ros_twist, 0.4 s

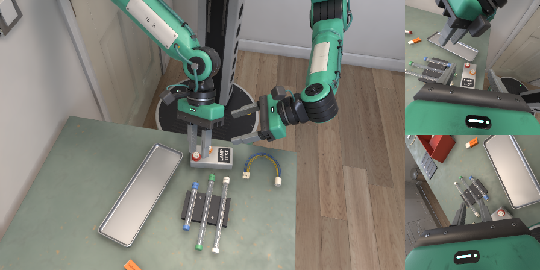R 672 199 174, 54 18 -82, -29 -88 -38, 32. L 571 266 175, 25 -81 -53, -96 -29 0, 77. Camera 1061 341 824, -55 -19 -82, -35 94 2

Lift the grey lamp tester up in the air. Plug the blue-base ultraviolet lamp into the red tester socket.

right_twist: {linear: {x: 0.000, y: -0.003, z: -0.001}, angular: {x: -0.68, y: -0.21, z: 1.06}}
right_gripper: {position: 0.032}
left_twist: {linear: {x: 0.001, y: -0.001, z: 0.000}, angular: {x: 0.00, y: 0.00, z: 0.00}}
left_gripper: {position: 0.077}
